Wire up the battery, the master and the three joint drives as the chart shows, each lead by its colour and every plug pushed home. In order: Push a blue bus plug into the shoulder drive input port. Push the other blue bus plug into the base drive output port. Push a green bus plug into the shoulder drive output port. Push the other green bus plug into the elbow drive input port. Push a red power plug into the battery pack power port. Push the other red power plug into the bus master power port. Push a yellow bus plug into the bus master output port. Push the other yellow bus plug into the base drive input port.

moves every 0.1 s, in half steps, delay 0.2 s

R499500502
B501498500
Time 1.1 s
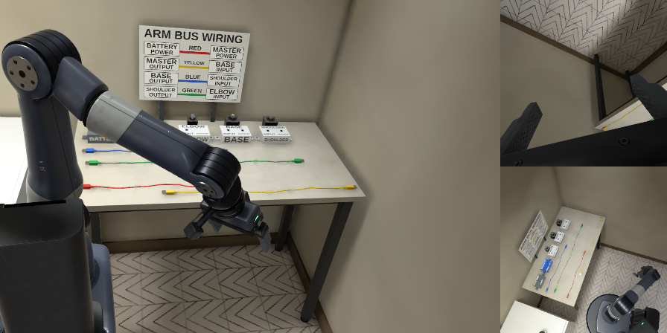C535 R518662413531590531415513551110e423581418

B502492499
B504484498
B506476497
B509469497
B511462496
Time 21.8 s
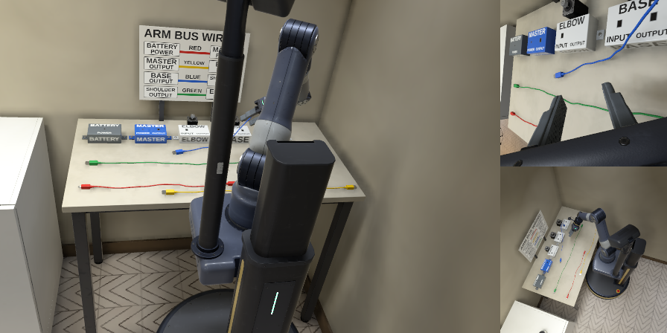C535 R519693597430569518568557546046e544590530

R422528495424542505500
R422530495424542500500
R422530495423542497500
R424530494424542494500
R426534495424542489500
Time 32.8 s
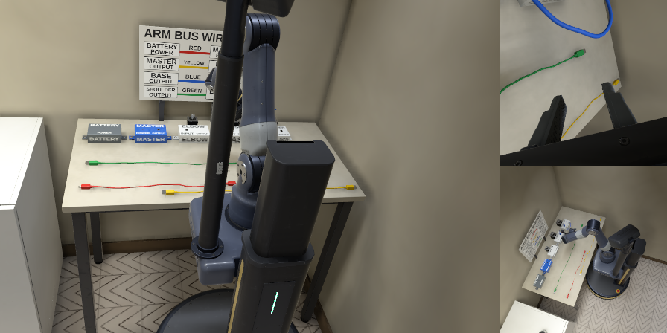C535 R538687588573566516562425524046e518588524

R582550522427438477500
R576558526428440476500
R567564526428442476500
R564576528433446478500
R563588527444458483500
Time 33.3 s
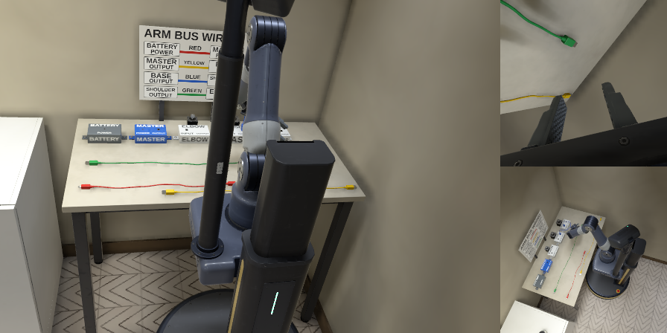C535 R561698591578560516513458590046e524592536

R553586523463472489500
R538570514485486496500
R521546507
R507520503
R502504501
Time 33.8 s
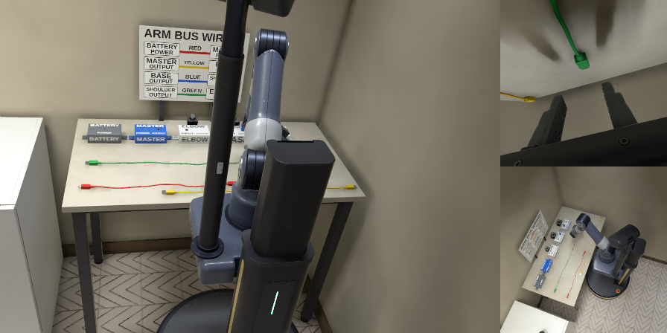C535 R576719597580557518478501598046e530607556

R500498500500500500500
hold
hold
R511516505502500501492
R519534510502498501483
R519536510
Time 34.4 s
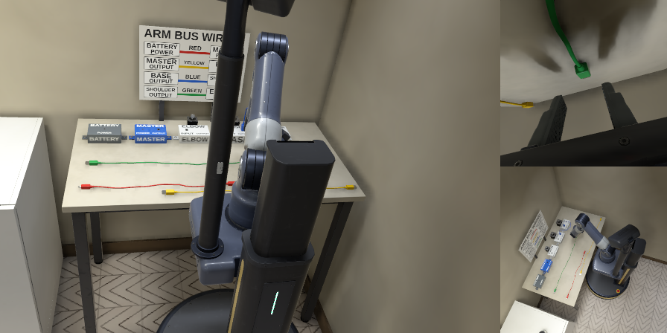C535 R576722598580557518478501598046e530609558

R513528506
R507516503
hold
hold
R499498497499500502471
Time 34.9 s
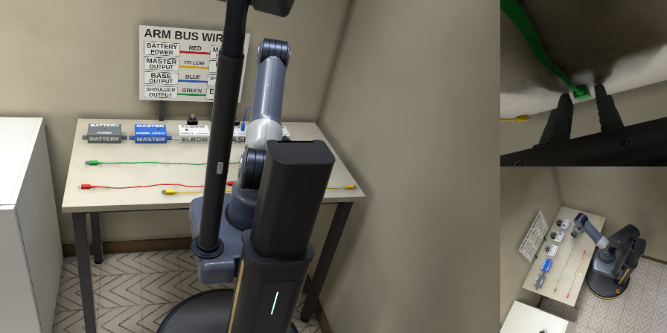C535 R580730600580557519477500597029e533615564

hold
hold
hold
hold
hold
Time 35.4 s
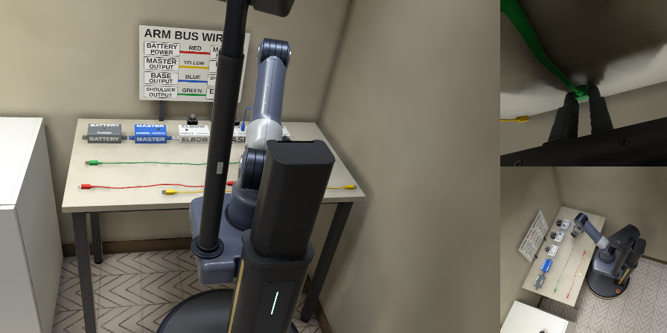C535 R580730600580557519477500597015e534615564

R497474503
R493444506499500502500
R489418504497500516500
R487404501492502534500
R485400496488502547500
R483406499487502555500
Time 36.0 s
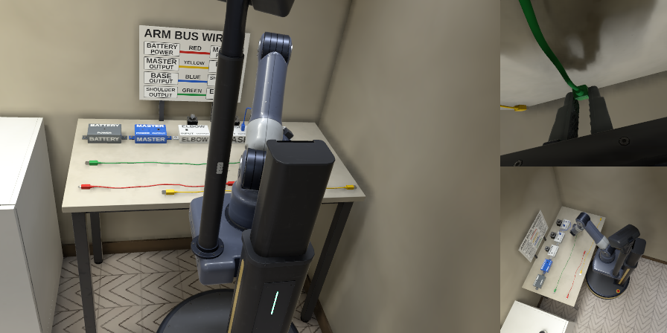C535 R579719601577561518477500597015e533606555

R479412513487502560500
R475420528487500562500
R470438550487500562500
R471458568487500562500
R474482580486500564500
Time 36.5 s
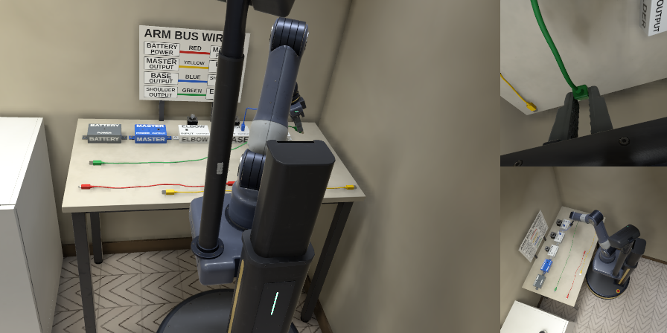C535 R573694604538592509478500598015e539590532

R478500582487500562500
R482520582487500562500
R489532578487500562500
R493548573487502560500
R494560565487502555500
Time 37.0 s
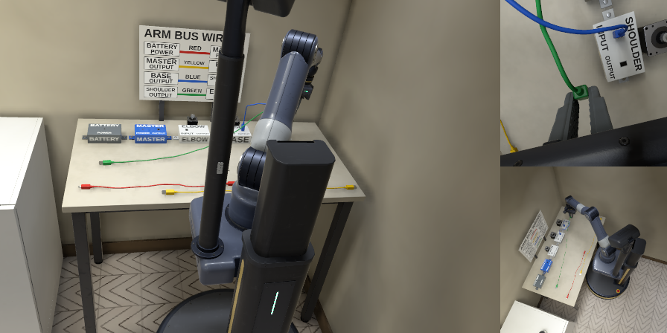C535 R566690625484599496478500598015e551605550

R494574550491502542500
R496580535494502524500
R496566520498500510500
R497550507
R497526501
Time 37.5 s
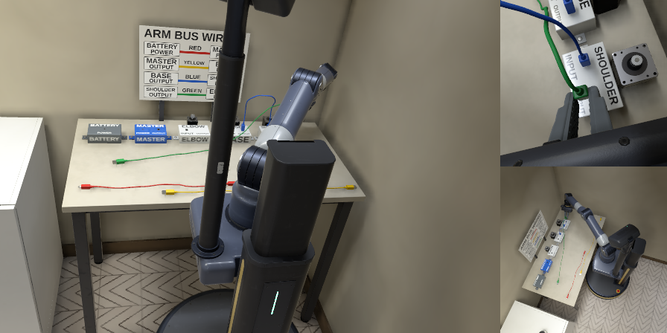C535 R565706640445583488478500598015e565640571

hold
hold
hold
hold
hold
